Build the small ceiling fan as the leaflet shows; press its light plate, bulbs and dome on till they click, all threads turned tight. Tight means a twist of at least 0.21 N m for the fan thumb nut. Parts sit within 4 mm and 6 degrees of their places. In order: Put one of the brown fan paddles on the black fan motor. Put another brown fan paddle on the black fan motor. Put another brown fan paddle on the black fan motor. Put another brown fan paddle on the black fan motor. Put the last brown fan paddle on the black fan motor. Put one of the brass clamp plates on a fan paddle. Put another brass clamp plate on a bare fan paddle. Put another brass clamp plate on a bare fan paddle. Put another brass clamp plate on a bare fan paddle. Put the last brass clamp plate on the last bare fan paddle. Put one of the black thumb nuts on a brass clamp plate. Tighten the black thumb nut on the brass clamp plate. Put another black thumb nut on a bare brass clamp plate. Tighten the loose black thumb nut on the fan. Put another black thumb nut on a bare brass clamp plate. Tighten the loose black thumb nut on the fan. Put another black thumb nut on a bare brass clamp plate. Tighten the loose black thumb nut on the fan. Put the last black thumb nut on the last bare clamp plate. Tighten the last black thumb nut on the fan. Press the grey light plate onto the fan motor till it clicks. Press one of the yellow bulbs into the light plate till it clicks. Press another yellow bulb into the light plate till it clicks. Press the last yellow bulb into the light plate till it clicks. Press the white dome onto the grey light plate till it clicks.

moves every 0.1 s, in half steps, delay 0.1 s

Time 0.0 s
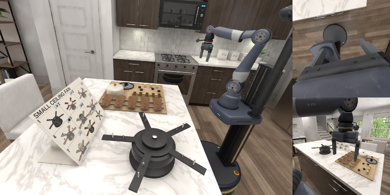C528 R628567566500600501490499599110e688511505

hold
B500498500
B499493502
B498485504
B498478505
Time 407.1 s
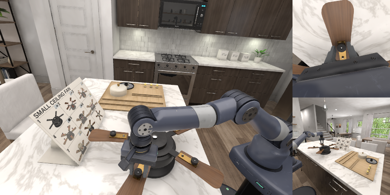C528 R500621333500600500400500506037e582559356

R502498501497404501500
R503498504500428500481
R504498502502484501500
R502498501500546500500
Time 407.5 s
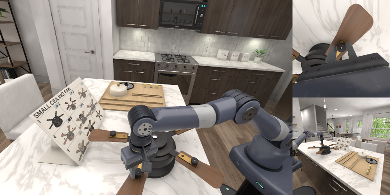C528 R500621334500600500415500448030e582559357

R502498501500586500500
R502498501500606500500
R504498502500612500500
R504498502500614500500
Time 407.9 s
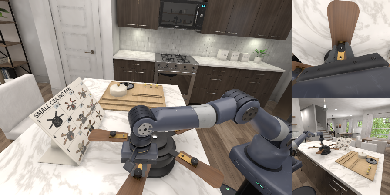C528 R500621333500600500401500511026e582559357

R504498502500614500500
R504498502501614498500
R504498502501616498500
R504498502501614498500
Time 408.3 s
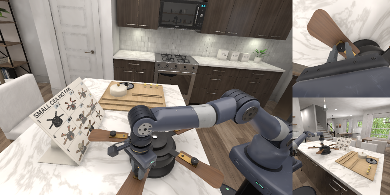C528 R500621334499600500444500583026e582559357

R504498500501614498500
R504498500501614498500
R504498500501614498500
R504498500501614498500
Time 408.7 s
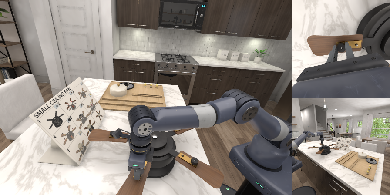C528 R500621334499600500525500597026e582559357

R504498500501614498500
R504498500501614498500
R504498500501614498500
R505498498501614498500
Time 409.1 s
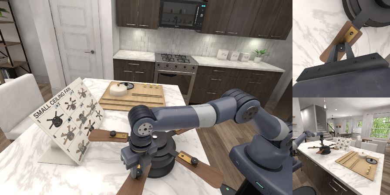C528 R500621334499600500589501545026e582559357

R504498497501614498500
R504498497501614498500
R503498499500614500500
R503498499500612500500
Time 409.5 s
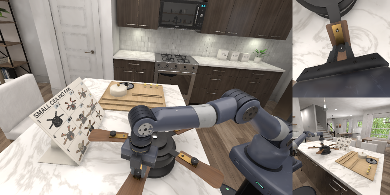C528 R500621334500600500592501462026e582559357

R503498499500598500500
R503498499500578500500
R503498499500544500500
R501498498500516500500
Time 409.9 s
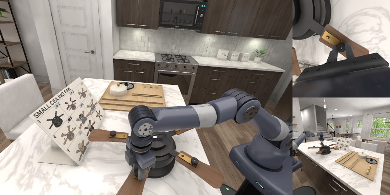C528 R500621334500600500550500413026e583558357

hold
hold
R503498499500468500511
R503498499500434500500
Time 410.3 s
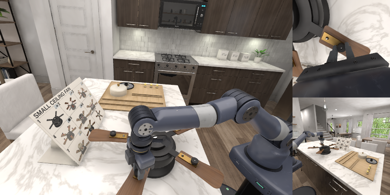C528 R500621334500600500549500413026e582559357

R502498501500408500500
R501498503498394499500
R501498503498386499500
R502500501500386500500
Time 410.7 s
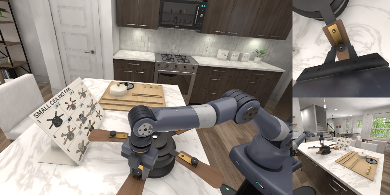C528 R500621333500600500594500466037e582559357

R502500501500386500500
R502498501500386500500
R504498502497386501500
R504498502497384501500
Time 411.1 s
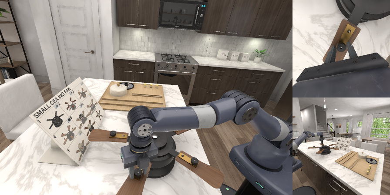C528 R500621333500600500588500548037e582559356

R501498503500384500500
R500498500500386500500
R502498501500386500500
R504498502499386502500
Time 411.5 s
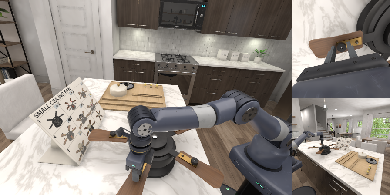C528 R500621333500600500520500598037e582559357

R504498502499386502500
R502498501500388500500
R502498501500386500500
R502500501500386500500
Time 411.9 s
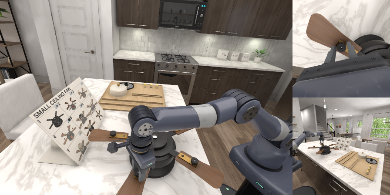C528 R500621333500600500440500580037e582559357

R502498501500386500500
R502498501500386500500
R502498501498388499500
R501498503498390499500
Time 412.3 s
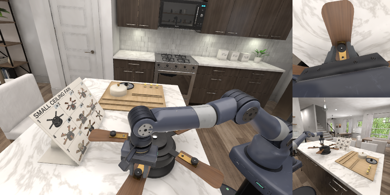C528 R500621333500600500400500507037e582559356

R501500503499402502500
R502498501499428502481
R504498502500486500500
R502498501500546500500
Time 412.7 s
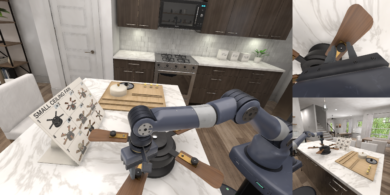C528 R500621333500600500415500448031e582559357

R502500501500586500500
R502500501500606500500
R504500502501612498500
R504500502501614498500
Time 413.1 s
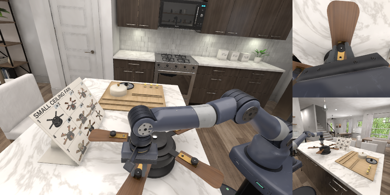C528 R500621333500600499401500511026e582559357

R504500502501614498500
R504500502501614498500
R504500502501614498500
R504500502501616498500
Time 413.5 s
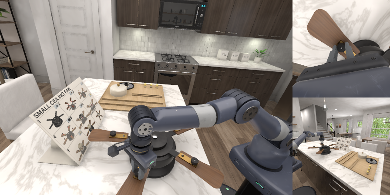C528 R500621334499600499443500582026e582559357

R504500500501614498500
R504500500501614498500
R504500500501614498500
R504500500501614498500
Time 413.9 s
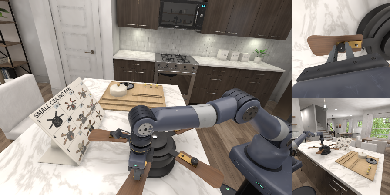C528 R500621334499600500525500597026e582558357

R504500500499614497500
R504500500499614497500
R505500498501612498500
R504500497501614498500
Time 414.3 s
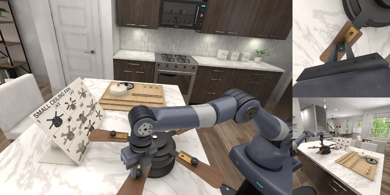C528 R500621334499600500590501544026e582558357

R504500497499614497500
R504500497500614500500
R503500499500614500500
R503500499500610500500
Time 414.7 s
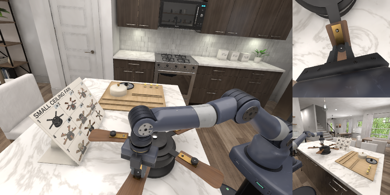C528 R500621334499600500592501461026e582559357

R503500499500596500500
R501500498500576500500
R501500498500544500500
hold
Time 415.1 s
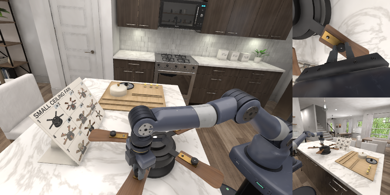C528 R500621334499600500550500413026e582559357

hold
R501500498500500500500
hold
hold
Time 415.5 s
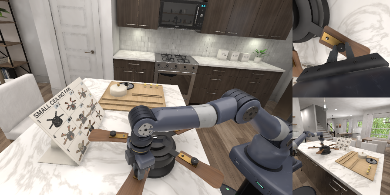C528 R500621334500600500547500412026e582559357

R501500498500468500511
R501500498498434499500
R501500498498408499500
R501498503500392500500
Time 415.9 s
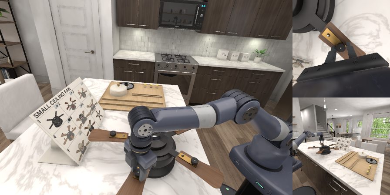C528 R500622333500600499572500430037e582559357

R503496504500386500500
R504498502500386500500
R504498502499386502500
R502498501497386501500
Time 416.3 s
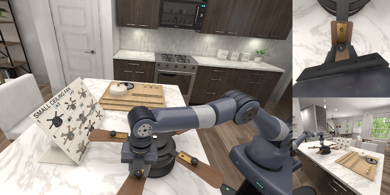C528 R500622333500600500600500508037e582559356

R502498501498388499500
R501500503500386500500
R502498501499386502500
R502498501499386502500
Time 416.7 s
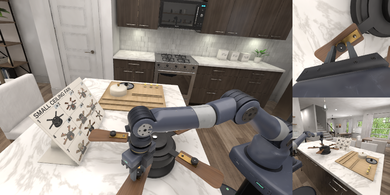C528 R500622334500600500559500580037e582559357

R502498501500386500500
R502498501500386500500
R502498501500386500500
R504498502500386500500
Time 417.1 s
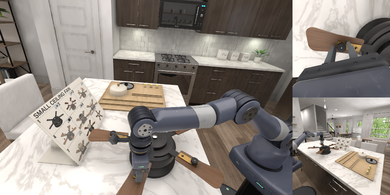C528 R500622333500600500478500598037e582559357

R504498502500386500500
R502498501498388499500
R501498503498386499500
R501500503499384502500
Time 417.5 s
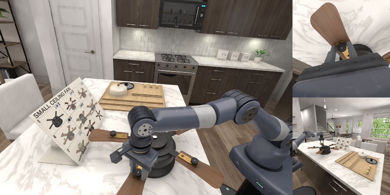C528 R500621333500600500412500548037e582559357

R502498501499384502500
R502498501500388500500
R502498501500404500500
R504500502500428500481
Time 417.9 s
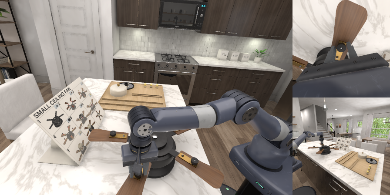C528 R500622334500600500406500467037e582559357

R504498502500484500500
R502498501500542500500
R502498501500580500500
R502498501500598500500
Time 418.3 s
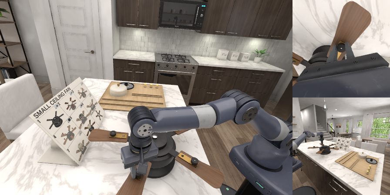C528 R500622333500600500405500468026e582559357

R504498502500606500500
R504498502500606500500
R504498502500606500500
R504498502500606500500
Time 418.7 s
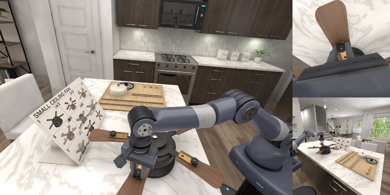C528 R500622333500600500410500545026e582559357

R504498502501608498500
R504498502501606498500
R504498502501606498500
R504498500501606498500
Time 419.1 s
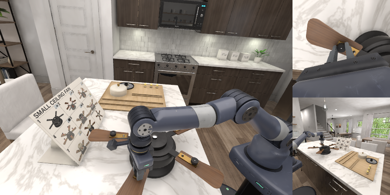C528 R500622334499600499469500595026e582559357

R504498500501608498500
R504498500501604498500
R504498500501592498500
R504498500501574498500
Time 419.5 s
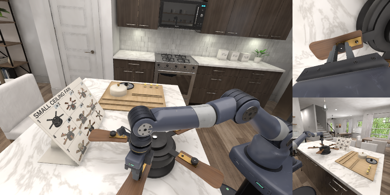C528 R500622334499600500545501589026e582559357

R504498500501542498500
R504498500501516498500
hold
hold
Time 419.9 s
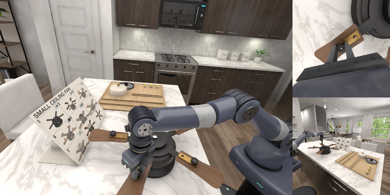C528 R500622334499600500567501574026e582559357

R505498498501518498500
R505498498501538498500
R505498498501546498500
R505498498500544500500
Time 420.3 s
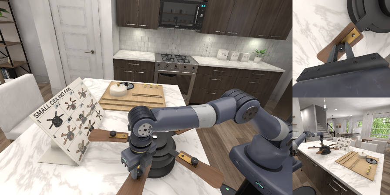C528 R500622334499600500579501562026e582559357

R504498497500530500500
hold
hold
R503498499498504499512
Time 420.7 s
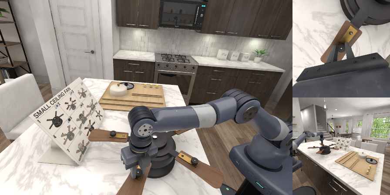C528 R500622334499600500588500548026e582559357

hold
R503498499500502500500
hold
hold
hold
